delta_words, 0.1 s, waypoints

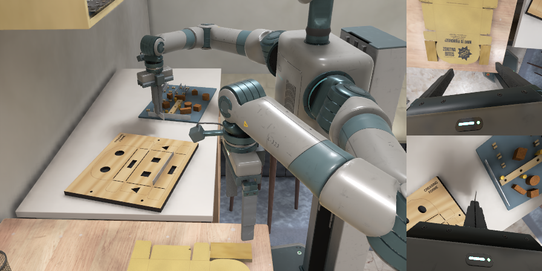R -193 666 1360, 0 100 1, 83 0 56, 1. L 62 554 633, 0 100 0, -16 0 99, 128. Base. Camera 761, -1 50 87, 100 3 0

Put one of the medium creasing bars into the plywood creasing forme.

R left 7 near 89 ccw 9 close 1 L right 0 tipaway 0 B499500500
